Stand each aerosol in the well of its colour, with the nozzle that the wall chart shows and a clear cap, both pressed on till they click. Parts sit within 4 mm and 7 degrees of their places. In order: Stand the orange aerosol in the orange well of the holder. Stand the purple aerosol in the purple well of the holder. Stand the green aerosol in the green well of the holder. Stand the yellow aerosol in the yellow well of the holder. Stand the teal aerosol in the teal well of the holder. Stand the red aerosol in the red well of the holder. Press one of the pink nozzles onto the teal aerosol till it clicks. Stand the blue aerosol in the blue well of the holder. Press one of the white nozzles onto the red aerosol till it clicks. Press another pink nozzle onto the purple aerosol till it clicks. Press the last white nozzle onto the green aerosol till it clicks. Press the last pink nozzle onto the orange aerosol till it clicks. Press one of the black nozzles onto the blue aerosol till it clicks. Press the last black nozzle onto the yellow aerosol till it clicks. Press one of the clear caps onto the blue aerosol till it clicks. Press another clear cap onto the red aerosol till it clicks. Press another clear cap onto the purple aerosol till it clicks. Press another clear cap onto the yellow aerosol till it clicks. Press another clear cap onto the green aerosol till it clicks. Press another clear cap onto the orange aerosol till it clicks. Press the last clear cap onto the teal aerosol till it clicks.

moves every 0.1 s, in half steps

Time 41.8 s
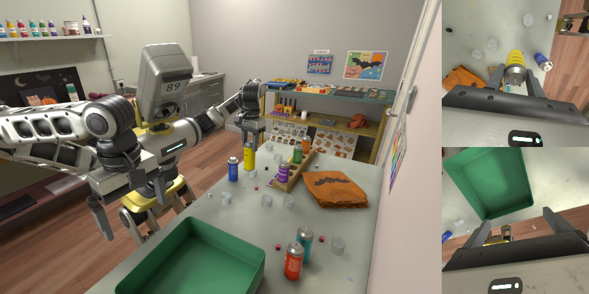C527 R458584331500600500437500422110e388540346 L528603442499600500436500577044e541563514

L590478561
L588482563
L588484563
L588484565
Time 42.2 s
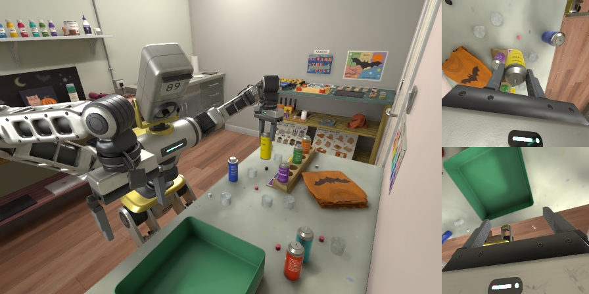C527 R458584331500600500437500422110e388540346 L549599457499600500436500577044e539572523

L588486565e486512525
L588488567e482500524
L586488569e482490518
L585492571e485488513
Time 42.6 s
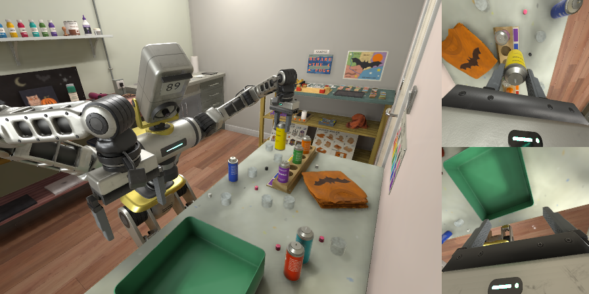C527 R458584331500600500437500422110e388540346 L567596472499600500436500577044e535573528

L585492571e489488507
L583494573e496490500
L583496573
L583502575
